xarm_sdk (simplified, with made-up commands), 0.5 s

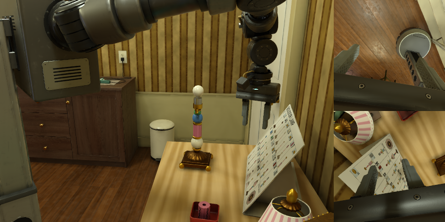R 500 -420 1070, 0 0 -100, -36 93 0, 47. L 333 477 1273, 0 0 -100, 0 -100 0, 110. Base. Camera -174 -912 1364, 56 77 -31, 81 -59 -1
right.set_servo_cartesian([500.1, -419.8, 1070.3, 179.9, -0.2, -158.7])
right.set_gripper_position(366)
left.set_servo_cartesian([332.6, 477.1, 1273.1, 179.9, 0.0, 0.0])
left.set_gripper_position(850)
base.move(0.0, 0.0, 0.0)

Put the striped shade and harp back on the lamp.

right.set_servo_cartesian([470.4, -537.8, 1012.7, 180.0, 0.2, -149.4])
left.set_servo_cartesian([332.5, 476.8, 1273.3, 180.0, 0.0, 0.0])
